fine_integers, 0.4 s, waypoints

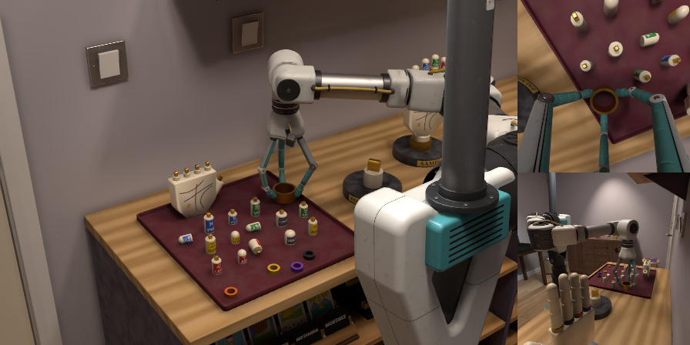R 642 -212 35, 0 0 -100, 86 50 0, 47, tips 0 -29 199, 26 16 199, -26 16 199. Base. Camera -454 647 873, 71 -51 -49, -59 -81 -1
64238,-21186,3491,15631,27248,-66,4725,0,-2918,19855,2615,1593,19944,-2582,1582,19934,0,0,0

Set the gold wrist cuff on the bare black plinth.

58854,-33896,11626,10422,29676,-99,3256,0,-847,19236,-272,-114,18899,200,-119,18896,5,-5,0
